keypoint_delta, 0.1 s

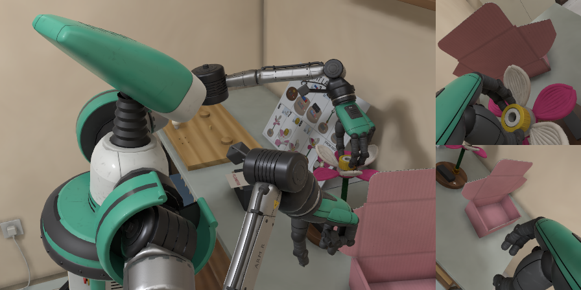R 135 513 592, 0 100 -1, 81 1 58, 37, tips 15 21 124, 24 73 126, 6 73 126, -10 40 66, -21 39 60. L 304 622 1060, 1 100 0, -38 1 93, 35, tips 17 -20 124, 24 -71 125, 6 -70 125, -10 -42 56, -22 -41 51. Base. Camera 1649, -2 47 88, 100 4 0

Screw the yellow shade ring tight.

R501500500495501497503501502t500500500i501499500r500500500l500500500 L499503497520500490476501512t499485497i500507500m500506498r500499499l500500500 B500500500
